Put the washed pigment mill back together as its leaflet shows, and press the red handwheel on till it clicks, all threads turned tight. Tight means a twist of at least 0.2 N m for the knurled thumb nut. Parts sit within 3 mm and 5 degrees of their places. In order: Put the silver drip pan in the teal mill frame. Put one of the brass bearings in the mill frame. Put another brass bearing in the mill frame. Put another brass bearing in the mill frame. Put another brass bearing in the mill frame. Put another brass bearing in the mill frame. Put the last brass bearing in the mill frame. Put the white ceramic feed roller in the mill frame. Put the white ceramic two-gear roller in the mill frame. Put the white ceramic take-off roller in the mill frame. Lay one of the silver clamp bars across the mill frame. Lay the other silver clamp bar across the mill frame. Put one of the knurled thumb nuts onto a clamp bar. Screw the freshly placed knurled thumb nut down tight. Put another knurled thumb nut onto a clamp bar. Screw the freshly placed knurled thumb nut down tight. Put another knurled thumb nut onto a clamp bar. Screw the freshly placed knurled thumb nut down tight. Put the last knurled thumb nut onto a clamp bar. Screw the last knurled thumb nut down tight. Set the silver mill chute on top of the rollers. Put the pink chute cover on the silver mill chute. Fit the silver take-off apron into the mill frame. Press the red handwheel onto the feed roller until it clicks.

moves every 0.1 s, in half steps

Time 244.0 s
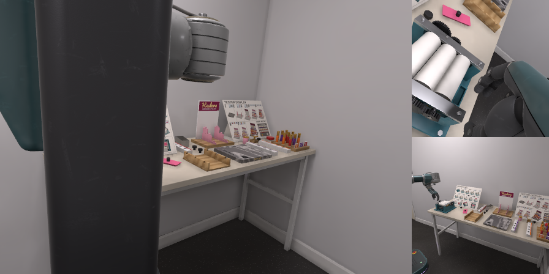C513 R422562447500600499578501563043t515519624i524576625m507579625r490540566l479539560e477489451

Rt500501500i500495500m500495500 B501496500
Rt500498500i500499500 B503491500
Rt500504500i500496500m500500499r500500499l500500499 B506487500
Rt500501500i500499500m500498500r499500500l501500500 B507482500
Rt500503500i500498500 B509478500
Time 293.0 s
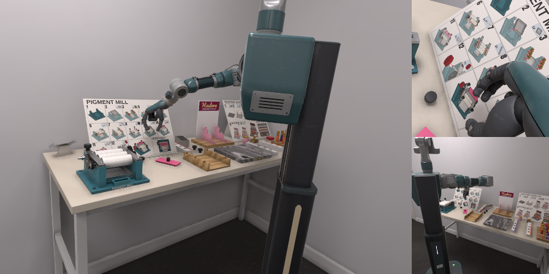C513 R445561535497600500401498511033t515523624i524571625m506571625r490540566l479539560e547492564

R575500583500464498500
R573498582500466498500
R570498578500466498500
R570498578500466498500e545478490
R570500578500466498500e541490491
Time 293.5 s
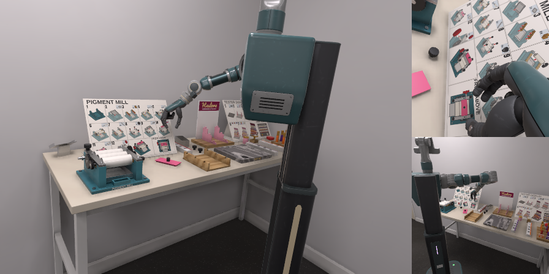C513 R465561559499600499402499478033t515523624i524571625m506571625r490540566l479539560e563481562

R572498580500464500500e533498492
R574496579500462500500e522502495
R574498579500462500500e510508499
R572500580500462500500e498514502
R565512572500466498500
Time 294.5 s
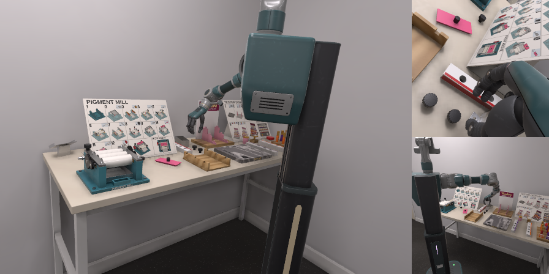C513 R493575592499600500423499436033t515523624i524571625m506571625r490540566l479539560e561486563

R502570498
R501554496
R503530496
R501510496
R502498498
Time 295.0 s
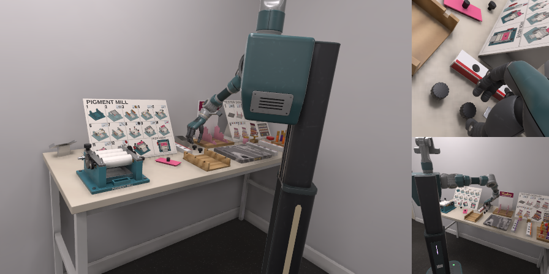C513 R493587592500600500423500436033t515523624i524571625m506571625r490540566l479539560e555490564

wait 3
R501498496
hold
R501498496
hold
hold
R500502496500498498500
R500508496
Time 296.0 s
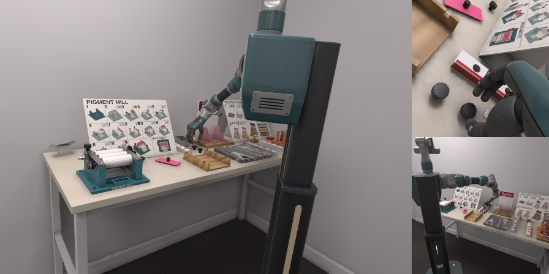C513 R493588591500600500424500435033t515523624i524571625m506571625r490540566l479539560e554490564

R500516496
R502520498
R500516498
R500512496
R503512496
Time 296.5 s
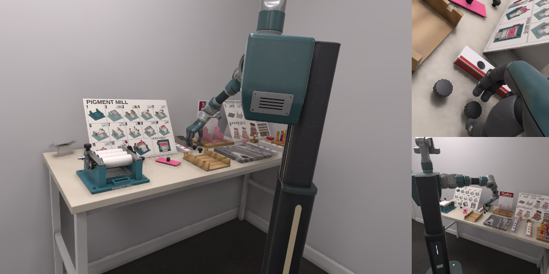C513 R492592591500600500424500435033t515523624i524571625m506571625r490540566l479539560e551492564

R506512497e488512499
R506510497500502500500e490514501
R501506496e496514499
Re496512499
hold
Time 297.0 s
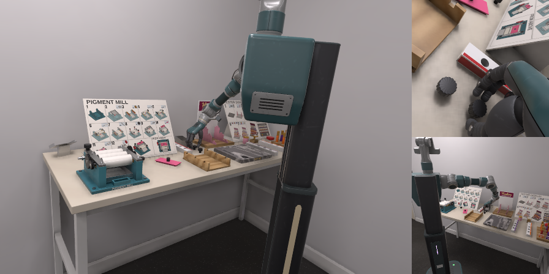C513 R493594591501600500423500436033t515523624i524571625m506571625r490540566l479539560e551494564

Rt500499500m500499500
Rt500504500i500496500m500495500
R502498498
Ri500496500m500495500
Rt500503500i500496500m500495500
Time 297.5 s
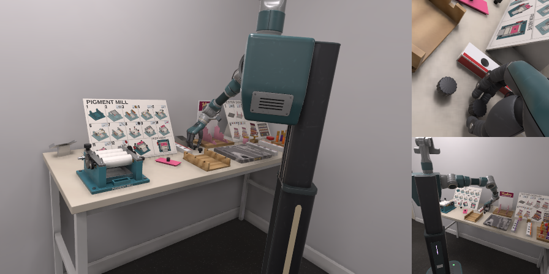C513 R493594591501600500423500436025t515526624i524567625m506566625r490540566l479539560e551494564

Rt500503500i500496500m500495500
Ri500496500m500495500
Rt500498500i500496500m500500499
Ri500496500
Ri500496500
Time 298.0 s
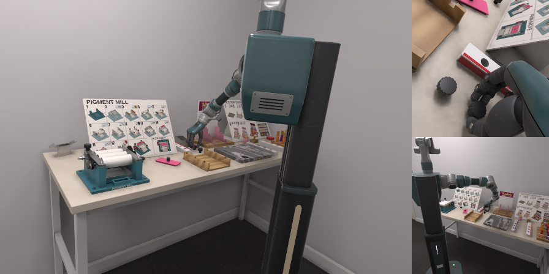C513 R493594591501600500423500436022t515525624i524562625m506564625r490540566l479539560e551494564

Ri500495500
Ri500495500
Rt500502500i500499500
Rt500507499i499499499m500498500r500500499l500500499
Rt501510498i499498498m500497499r500500497l500500497
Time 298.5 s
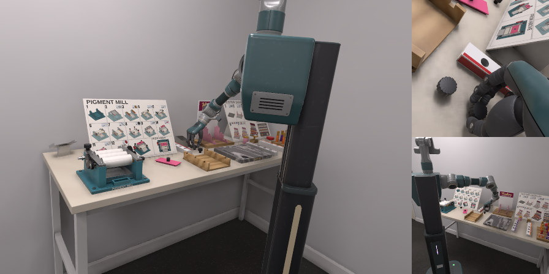C513 R493594591501600500423500436020t515527624i524559625m506564625r490540566l479539559e551494564

Rt501508498l501500497
Rt501508499i499495499m500496499r500500497
Rt501509499i499494499m500495499r500500497l501501497
Rt501510498i499493498m500494498
Rt501511497r500500497
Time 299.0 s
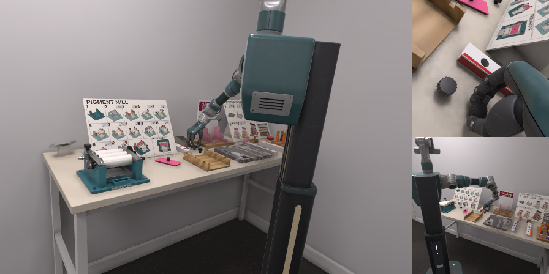C513 R493594591501600500423500436017t515528624i524558625m507563625r490540561l479540555e551494564

R502488498t501513497i499493498m499494498r500500497l500500498
R502470498l500500498
R500446498
R500426498m500493498r500501498l500501498
R501412496
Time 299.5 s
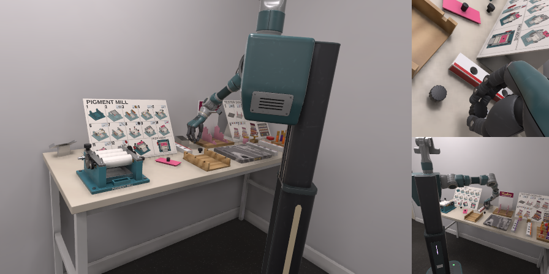C513 R493583591500600500423501436017t515528624i524557625m506563625r491540558l479540552e555488564

R501404496498498500500e526456495
R494410487498494500500r499501499l500501499
R488426469500490500500
R479446446500482500500
R473466425500474500500r500502499
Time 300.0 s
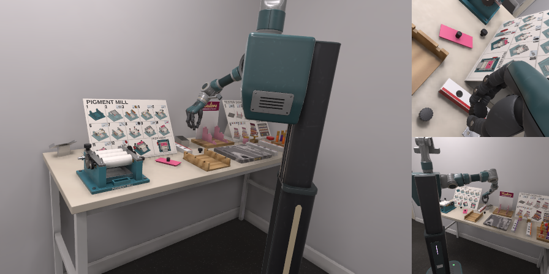C513 R491565585500600500428500430017t515528624i524557625m506562625r490541556l478542551e562477562

R464484408498466500500
R461494396498462500500
R458498392498462500500
R458500390498462500500
R460498390500460500500
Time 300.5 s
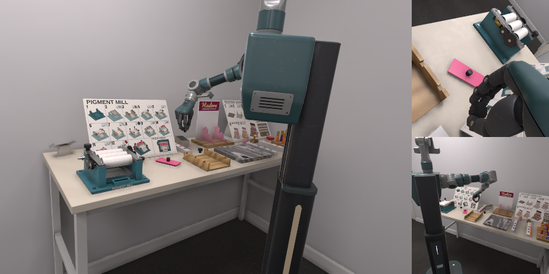C513 R481563560501600500455500411017t515528624i524557625m506562625r490543556l478542551e558481563

R460498390500460502500
R458498390498462502500
R460500390498462500500
R460498390498460500500
R460498390498460500500
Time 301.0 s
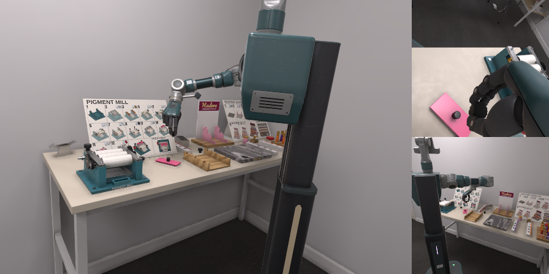C513 R469563529500600500493500400017t515528624i524557625m506562625r490543556l478542551e546494564

R458498390500462500500
R460498390500462500500
R460498390500460502500
R460498390498460502500
R460498390500460500500
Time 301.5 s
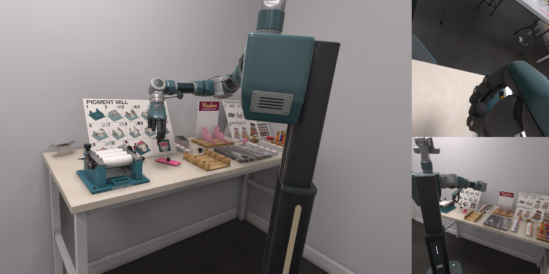C513 R459563504500600500524500403017t515528624i524557625m506562625r490543556l478542551e523510558

R460498390500462500500
R462500390500462500500
R465502394500462500500
R468504403500466500500
R472510419500470502500t501513496m500492496
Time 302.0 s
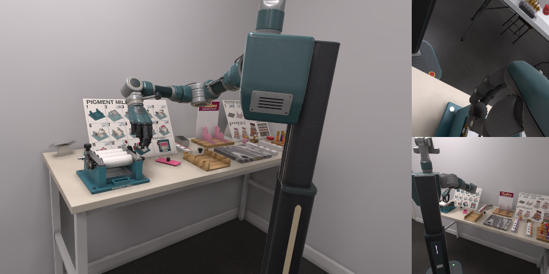C513 R448563475500600500557500418017t515528624i524557625m506562625r490543556l478542551e497520541

R481514442498478502500
R489516463500488500500m500493497
R496512482500494500500
Rt501513497i499495498
R502500498
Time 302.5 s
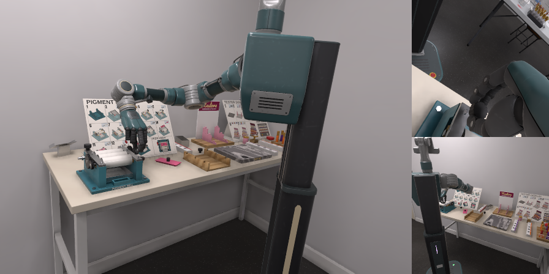C513 R445566469500600500565500424017t515528624i524557625m506562625r490543556l478542551e490523533

hold
hold
R506494501
R511488505
R522484515498500502500e515488526
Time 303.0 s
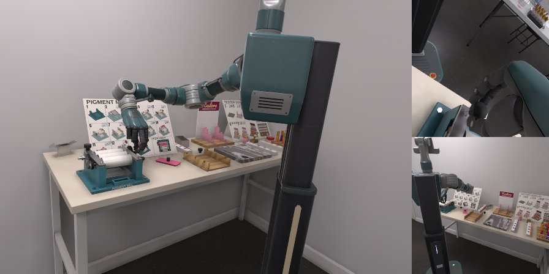C513 R446565469500600500565500424017t515528624i524557625m506562625r490543556l478542551e491522534

R536482530
R550492542496498502500
R556508545
R549532538498498500500
R535552526498498500500
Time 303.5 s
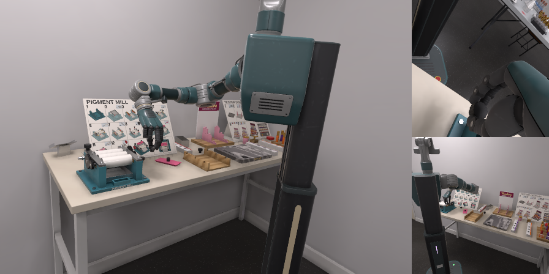C513 R458568480498600497565499424017t515528624i524557625m506562625r490543556l478542551e502521545

R520568514
R509574505
R504568500
R504552498
R504530498
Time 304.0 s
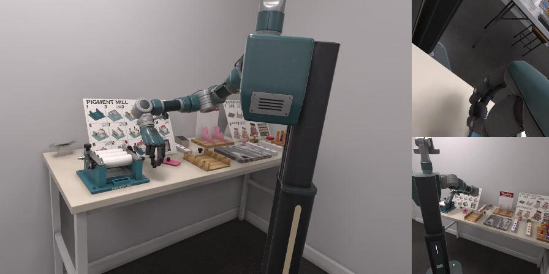C513 R460584481498600497566499425017t515528624i524557625m506562625r490543556l478542551e506527544

R502512498
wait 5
R502500500
hold
hold
R502500498
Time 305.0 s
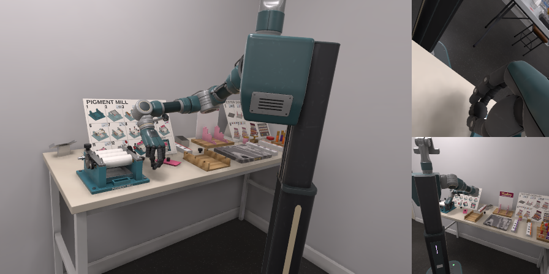C513 R460585481498600497566499425017t515528624i524557625m506562625r490543556l478542551e507527544

R502508498
R501516496
R501522496
R504522498500500502500
R504522498
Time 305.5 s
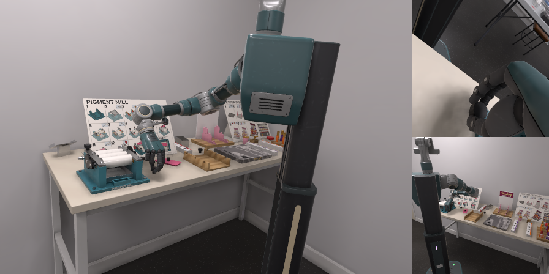C513 R460589481498600497566499425017t515528624i524557625m506562625r490543556l478542551e507529543

R502520498
R502514498
R502510498t501510498i499497499m500494498
Rt500503499i500499499m500498499
Rt500499500i500501500m500501500
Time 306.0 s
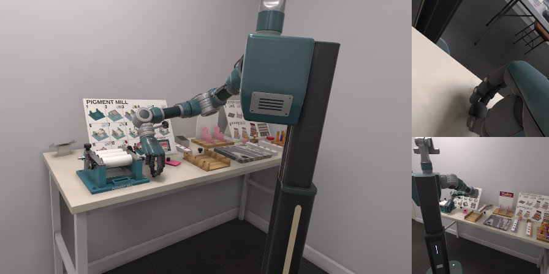C513 R460593481497600497566499425018t515527624i524557625m507563625r490543556l478542551e507530542

Rt500499500i500501500m500501500
Rt500499500i500502500m500502500
Rt500498500i500503500m500502500
Rt500495500i500507500m500506500r500499501l500499501
Rt500493500i500513500m500508500r500499502
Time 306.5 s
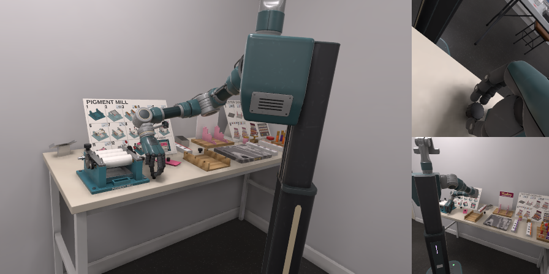C513 R460593481497600497566499425027t515523624i524563625m507567625r490542556l478541551e507530542

Rt500496500r500498506l500499504
Rt500499500r500499504l500499504
Ri499503500l501499506
Rr500498503
Rr500498504l501499504
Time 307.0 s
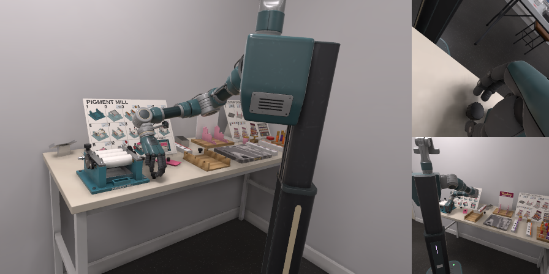C513 R460593481497600497566499425037t515521624i523573625m507573625r490540562l479539558e507530542

Rl500500502
Rr500500502
Rr500501501
Rr500501501
R502498498r500501501
R502490498e496490502
R502478498
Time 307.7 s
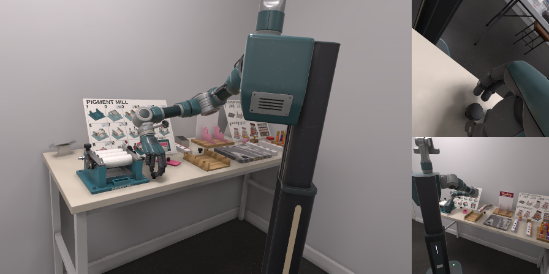C513 R460591481497600497566499425037t515521624i523573625m507573625r490540566l479539559e507530543

R500468498500496500500
R500464498500492500500t500502500i500498500m500499500
R498466496502486500500t501505499i500499500m500498499
R498472496502478498500t500501500m500499500
R499484494502468498500
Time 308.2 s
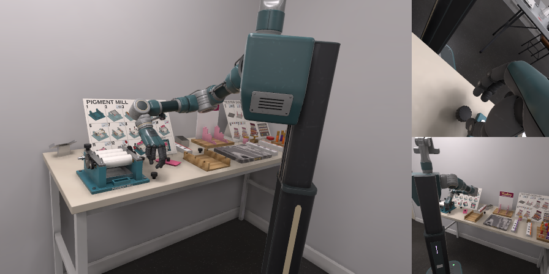C513 R459584481498600497573500432033t515524624i523572625m507571625r490540566l479539559e504527542

R497492494502462498500
R497498494504462500500
R497502494504462500500
R500508496502466500500
R500512496502472500500
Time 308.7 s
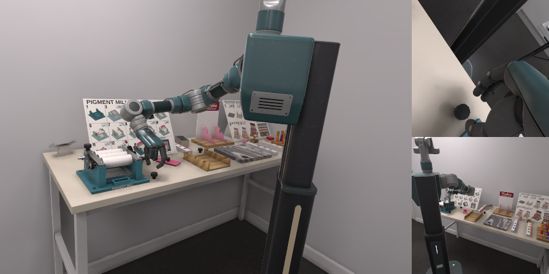C513 R458584480500600499592500461034t515522624i523572625m507572625r490540566l479539559e496527536

R500514498502482500500
R500514498502490500500
R502510498
hold
R502500498500500500500
hold
R502500498
